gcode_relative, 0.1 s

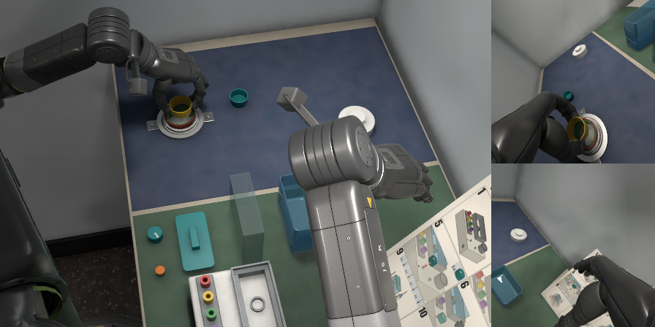R 470 -181 269, 0 0 -100, 100 0 0, 96, tips 15 -12 123, 21 106 124, 4 106 125, -13 107 122, -28 104 102. L 397 256 55, 0 -1 -100, -98 18 0, 37, tips 15 -18 124, 24 -70 125, 6 -70 125, -10 -41 59, -22 -41 54. Base. Camera 92 -471 995, 30 48 -82, 86 -51 2

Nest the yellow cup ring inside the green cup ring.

T2 G91 G1 X-1.6 Y0.7 Z-1.9 A0.0 B0.0 C0.0 S22.5
